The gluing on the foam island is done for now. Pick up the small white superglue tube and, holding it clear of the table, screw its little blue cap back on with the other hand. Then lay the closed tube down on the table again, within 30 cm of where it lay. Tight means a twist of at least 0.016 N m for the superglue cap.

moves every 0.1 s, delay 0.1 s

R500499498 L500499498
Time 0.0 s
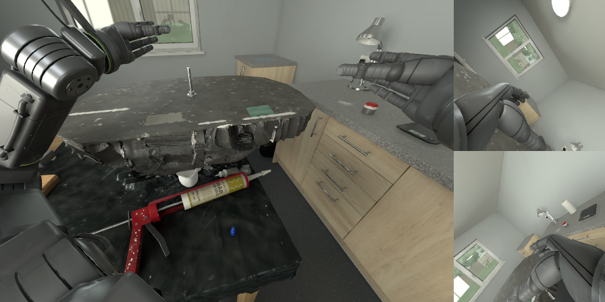C539 R549516309439500579579500561080t513490603i518589604m503590605r489590602l476588586e620546233 L468508354583488555555500417081t513510603i518411604m503411605r489410602l476412586e396569298

hold
Ri501500500r500491501l500498501
Rm501500500r500464495l502480506
Ri502500500m502500500r502446473l505455497
Rr502456456l506448473 L501499498
Rl504466460
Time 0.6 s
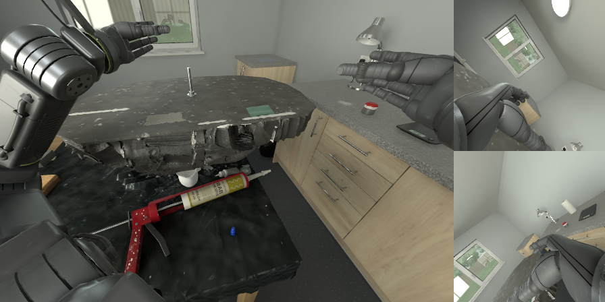C539 R549516309439500579579500561080t513490603i519589604m504590605r489554597l478567591e620546233 L468508354583488555556500417081t513510603i518411604m503411605r489410602l476412586e396569298

R501500498
Rl500500487
Ri500499500r500500495l500501495
R499505502499496498500t500506501i500491501m500494500
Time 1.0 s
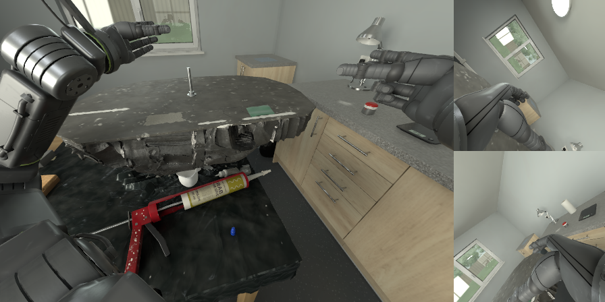C539 R549516309439500579579500561080t513489603i520589604m505590605r491533559l482533552e620546233 L468508354583488555556500417081t513510603i518411604m503411605r489410602l476412586e396569298

R498514507497491496500t500511501i500486501m500488500
R497524511496485494500t500512501i500486501m500488500
R498529512496482493500t500513500i500488500m500488500
R499532511496480492500t500512500i500489500m500488500
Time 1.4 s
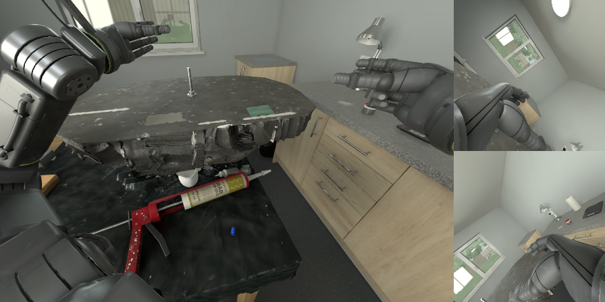C539 R548520311432504573573499568066t513499605i520576606m505579605r491533555l482533550e621549232 L468508354583488555556500417081t513510603i518411604m503411605r489410602l476412586e396569298

R499535511497480491500t500512500i500491500m500488500e507516485
R500537510497480491500t500506500i500495500m500495500e505511486
R500538510497480491500t500504500m500495500e504506488
R500540509497480491500t500502500i500498500m500498500
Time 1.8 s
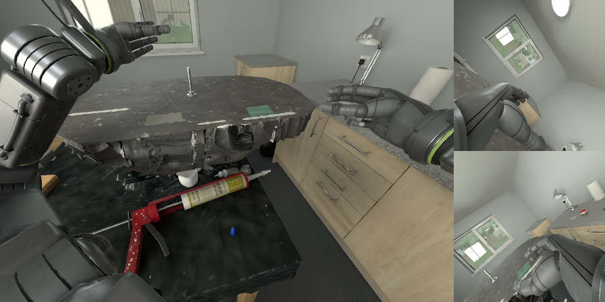C539 R546532315418515555555496583041t513512605i520565606m505567605r491533555l482533550e623555227 L468508354583488555556500417081t513510603i518411604m503411605r489410602l476412586e396569298

R500540509497480491500t501512498i500493498m500493498r500501498l500500499
R499540509497480491500t500502500i500499500m500498500r500501500l501500500
R499540510497480492500i500502500m500501500r500500501
R499540511498480492500m500502501
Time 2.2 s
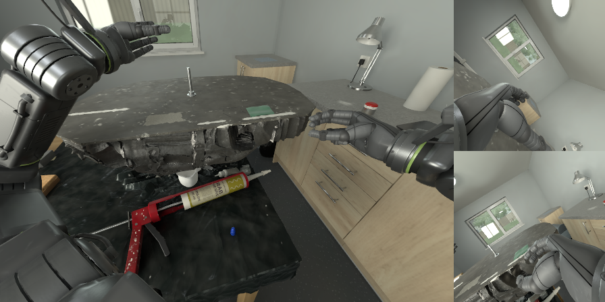C539 R546547318409526534533495594029t513519604i520560605m505562604r491534554l482533549e624555225 L468508354583488555556500417081t513510603i518411604m503411605r489410602l476412586e396569298

R498540512498480493500
R497540512499479493500t500499500
R496540512499478493500
R495541512500477494500
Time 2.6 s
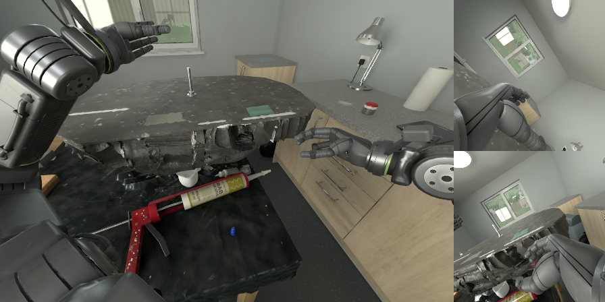C539 R545561322407534512511496599036t513515605i520564605m505564605r491534556l483533550e622561230 L468508354583488555556500417081t513510603i518411604m503411605r489410602l476412586e396569298

R495541512500478494500
R495543511500478494500
R495543510500478494500
R496543509500479494500
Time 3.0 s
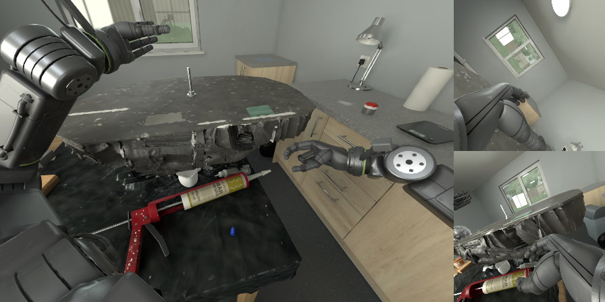C539 R544575326410541487485497599036t513515604i520564605m505564605r491534556l483533550e615575240 L468508354583488555556500417081t513510603i518411604m503411605r489410602l476412586e396569298

R497541508500480494500e474512529
R498535506500483495500
R499528503501486495500 L500499498
R499519501501491497500
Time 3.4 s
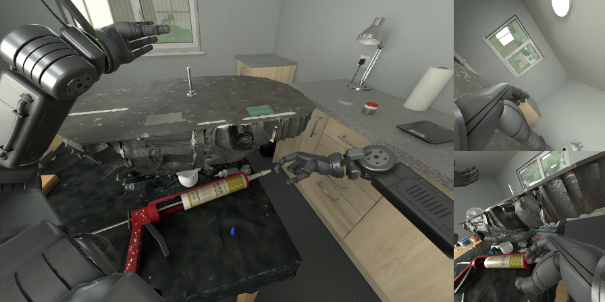C539 R543590328418546466462500592036t513515604i520564605m505564605r491534556l483533550e607581250 L468508354583488555556500417081t513510603i518411604m503411605r489410602l476412586e396569298

R500511500501495498500
hold
R500502499500499499500
hold
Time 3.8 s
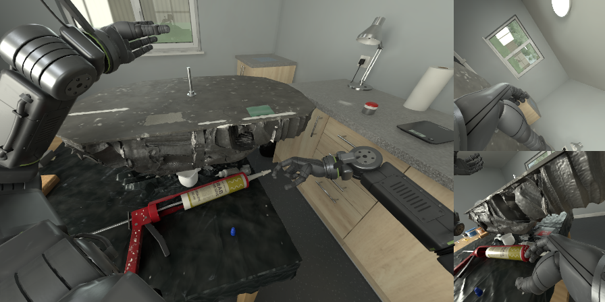C539 R543595329422549460454500589036t513515604i520564605m505564605r491534556l483533550e603582253 L468508354583488555556500417081t513510603i518411604m503411605r489410602l476412586e396569298

hold
hold
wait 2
R501498497
hold
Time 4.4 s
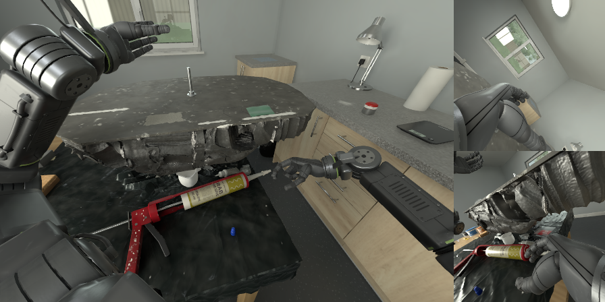C539 R543595329423549459454501589036t513515604i520564605m505564605r491534556l483533550e603582254 L468508354583488555556500417081t513510603i518411604m503411605r489410602l476412586e396569298

R501498497
hold
hold
R499500500
R496502510501501499500
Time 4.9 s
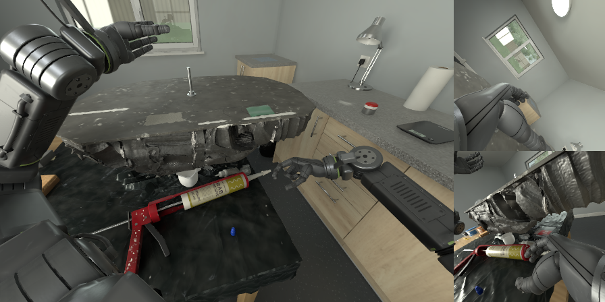C539 R543595328423549459454500589036t513515604i520564605m505564605r491534556l483533550e604582253 L468508354583488555556500417081t513510603i518411604m503411605r489410602l476412586e396569298

R491505522502502498500
R485508535503504497500
R480511543504505496500
R474512545505506496500
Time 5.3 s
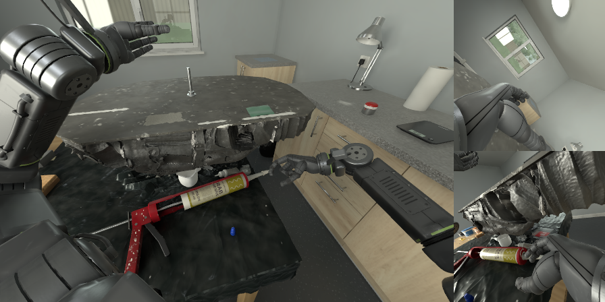C539 R541597335423551462455500589036t513515604i520564605m505564605r491534556l483533550e598581258 L468508354583488555556500417081t513510603i518411604m503411605r489410602l476412586e396569298

R469512543506507497500
R462511537507507498500e458492525
R457511531508507498500e462490520
R456511524508506497500e467490516
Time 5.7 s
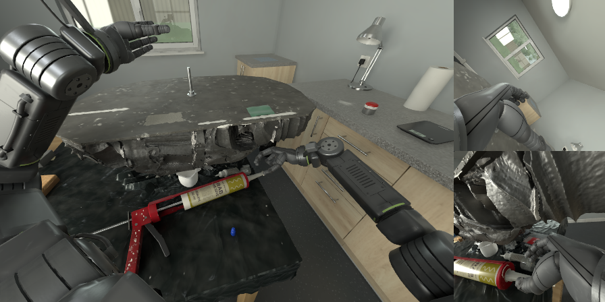C539 R531601350422555470461496592036t513515604i520564605m505564605r491534556l483533550e584579268 L468508354583488555556500417081t513510603i518411604m503411605r489410602l476412586e396569298

R459512517508505496500
R466510510506503496500
R474508505505502497500
R484505502
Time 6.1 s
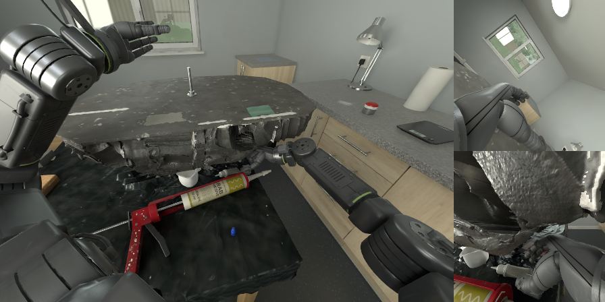C539 R517605358423561478466490593036t513515604i520564605m505564605r491534556l483533550e574577273 L468508354583488555556500417081t513510603i518411604m503411605r489410602l476412586e397569298

R491503500502500499500
hold
hold
hold
